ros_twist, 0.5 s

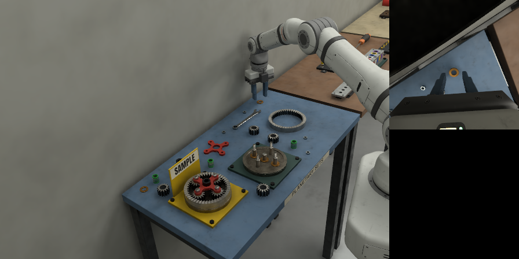R 605 -482 35, -1 1 -100, -66 -75 0, 40. Base. Camera 143 881 814, 42 -73 -54, -89 -44 -11

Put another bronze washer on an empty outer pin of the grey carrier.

twist: {linear: {x: -0.001, y: 0.003, z: -0.044}, angular: {x: 0.00, y: 0.00, z: -0.02}}
gripper: {position: 0.019}
cmd_vel: {linear: {x: 0.000, y: 0.000}, angular: {z: 0.000}}
